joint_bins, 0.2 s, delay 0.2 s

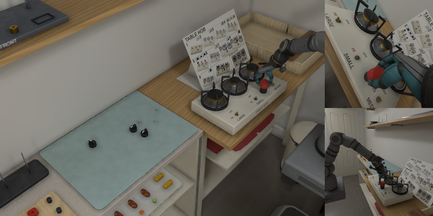R joints 25 22 -3 105 32 39 -68, 473 -144 113, -18 -5 -98, 93 31 -19, 35, tips 14 15 105, 18 62 106, 3 63 105. Torso joints 585. Base. Camera -131 1132 1159, 53 -52 -66, -72 -70 -3

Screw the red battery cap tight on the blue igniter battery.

69 131 77 132 80 123 255 64 127 128 127 128 128 128 128 128 128 128 128 128 128
